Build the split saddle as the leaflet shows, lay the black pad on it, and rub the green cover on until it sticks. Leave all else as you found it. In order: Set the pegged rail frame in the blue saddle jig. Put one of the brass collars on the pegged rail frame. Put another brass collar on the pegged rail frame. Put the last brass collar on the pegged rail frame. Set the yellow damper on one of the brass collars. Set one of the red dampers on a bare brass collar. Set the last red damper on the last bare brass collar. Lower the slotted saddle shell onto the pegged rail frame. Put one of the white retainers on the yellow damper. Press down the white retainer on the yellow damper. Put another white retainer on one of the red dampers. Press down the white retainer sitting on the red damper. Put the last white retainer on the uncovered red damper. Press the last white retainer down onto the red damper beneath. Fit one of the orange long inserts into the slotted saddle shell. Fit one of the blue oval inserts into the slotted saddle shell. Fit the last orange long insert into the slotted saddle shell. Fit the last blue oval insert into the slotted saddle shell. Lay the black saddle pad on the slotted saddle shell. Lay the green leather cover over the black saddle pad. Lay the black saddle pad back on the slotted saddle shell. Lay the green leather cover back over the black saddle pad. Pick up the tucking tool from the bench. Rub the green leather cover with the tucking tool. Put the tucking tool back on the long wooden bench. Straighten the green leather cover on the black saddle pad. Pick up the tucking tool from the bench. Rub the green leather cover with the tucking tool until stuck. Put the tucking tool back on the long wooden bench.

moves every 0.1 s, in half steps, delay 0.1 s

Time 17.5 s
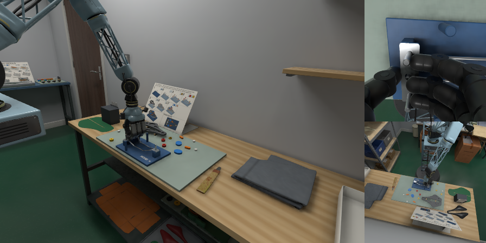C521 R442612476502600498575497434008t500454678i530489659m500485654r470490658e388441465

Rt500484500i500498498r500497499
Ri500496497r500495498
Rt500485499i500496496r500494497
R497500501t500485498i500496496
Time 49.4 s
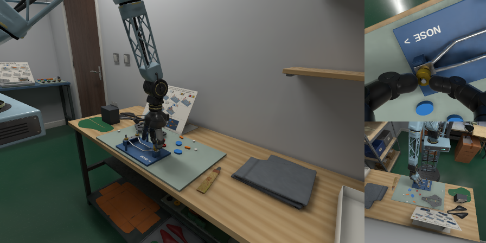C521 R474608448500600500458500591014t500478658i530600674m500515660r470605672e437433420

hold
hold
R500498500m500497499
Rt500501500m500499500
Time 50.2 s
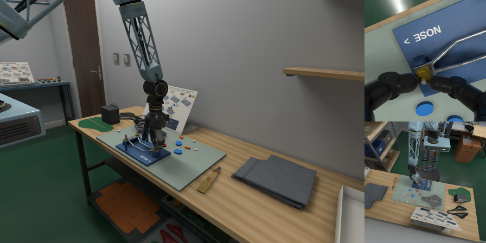C521 R474608449500600500458500591015t500477658i530600674m500516660r470605672e437433420

R501480506500498500500t500493500i500517489m500509500r500512491
R504466519500496500500t500493500i500518488m500510500r500512491
R513470551500490500500t500496500i500513490r500512491
R520486581500484500500i500508493r500509493
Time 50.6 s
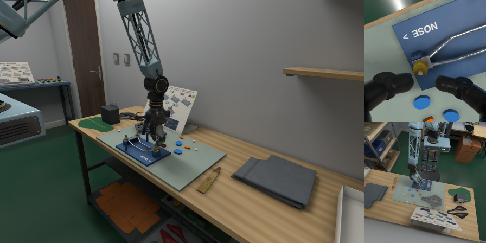C521 R475603454500600500454500589032t500471658i530619661m500526660r470618662e435431420

R526510597500482500500i500505496r500506495
R526532597500480500500
R520556581500480500500
R515572562501482498500
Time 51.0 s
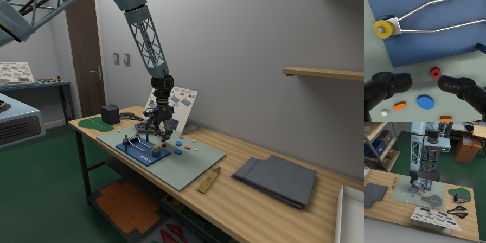C521 R480609473499600499442500581033t500470658i530624657m500527660r470624657e439441430

R509570534501486498500
R503554514503492499500
R501530503
hold
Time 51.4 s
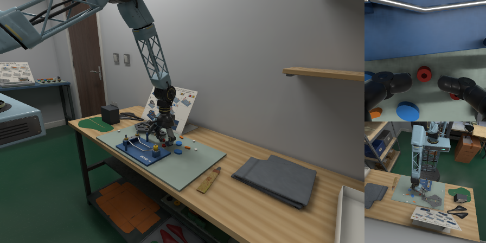C521 R482621478500600500437500577033t500470658i530624657m500527660r470624657e443451435

hold
hold
R498506499t500503500m500498500e495504508
R498512499t500506500m500495500e497508512
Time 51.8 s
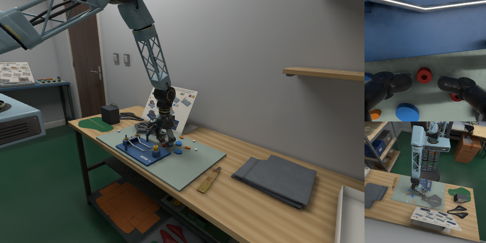C521 R481621478500600500437500577033t500471658i530624657m500527660r470624657e443451436

R500510500m500495500e500508507
Rm500495500e501502503
Rt500503500m500495500
Rm500495500
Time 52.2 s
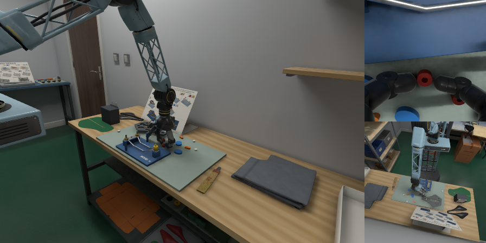C521 R482622478500600500437500577021t500476658i530624657m500521660r470624657e443452437

Rt500503500m500495500
Rt500504500m500495500
Rt500504500m500495500
Rt500500499m500498499
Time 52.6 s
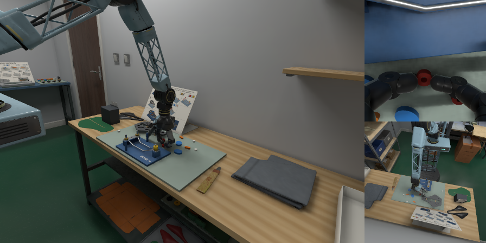C521 R481622478500600500437500577015t500479659i530624657m500517661r470624657e443452437

Rt500502498i500496503m500495497r500496503
Ri500493506r500493506
Rt500504498i500492506m500494497r500492506
R500498500i500492506r500492506
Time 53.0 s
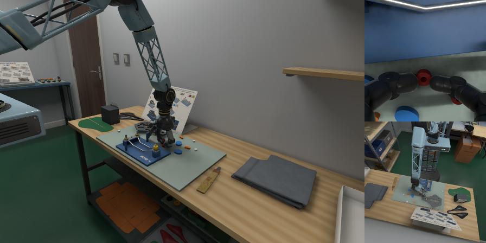C521 R481622478500600500437500577014t500478658i530618662m500516660r470618662e443452437

R500486500i500492506r500492506
R496470500i500492505m500495498r500492505
R482454503500510500500i500492505r500492505
R464444508498522499500i500492505r500492505
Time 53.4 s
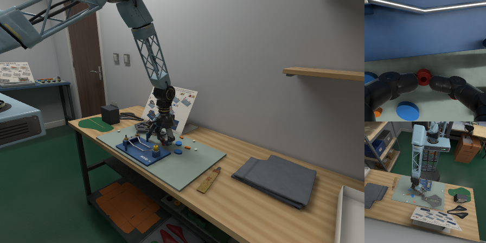C521 R480617478500600501439500579014t500479658i530608669m500515660r470608669e440447436

R441440515498530499500i500492504r500492504
R424440518500534500500
R413446518499536502500
R410454519499538502500
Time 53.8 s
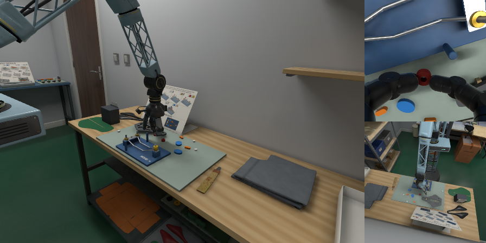C521 R465604482500600501460500592014t500479658i530600673m500515660r470600673e425435438

R410464519499536502500
R416472517497532501500
R431486515497526501500
R448498512499518502500
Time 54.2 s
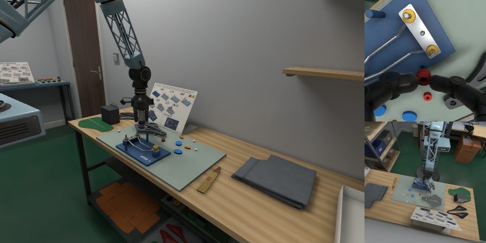C521 R447598486500600500484500599014t500479658i530600673m500515660r470600673e410428442

R472502506
R492500502500502500500
hold
R500500500
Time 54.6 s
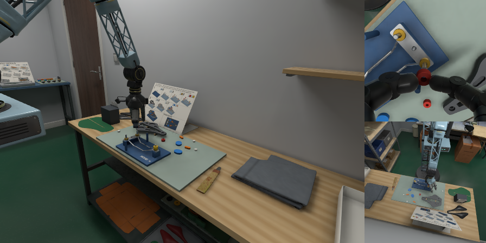C521 R443598487500600500488500599014t500479658i530600673m500515660r470600673e408428443

R501502498
R500508500
R501514503
R501516503
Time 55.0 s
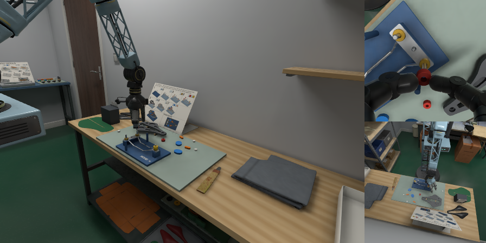C521 R443600487500600500487500599014t500479658i530600673m500515660r470600673e408429444

R500514500
R498512499
R500510500
R500512500
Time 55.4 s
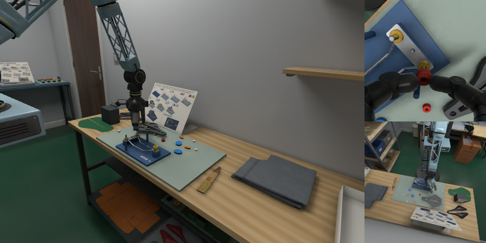C521 R443603487500600500487500599014t500479658i530600673m500515660r470600673e410431445

R500514500
R500518500
R500520500
R500518500
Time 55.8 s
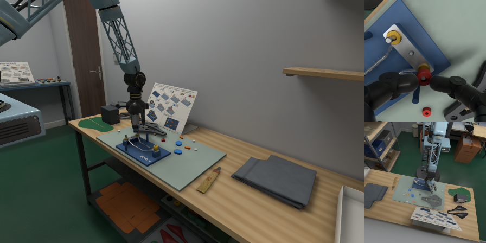C521 R443607487500600500487500599014t500479658i530600673m500515660r470600673e411434447

R500514500
R500508500
hold
hold
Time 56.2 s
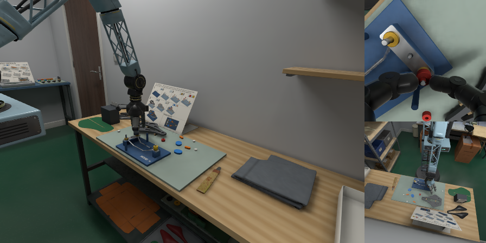C521 R443609487500600500487500599014t500479658i530600673m500515660r470600673e412435448

hold
Rt500502499m500497499
R500498500t500500499m500499500
Rt500499500m500501500
hold
Rt500498500m500502500
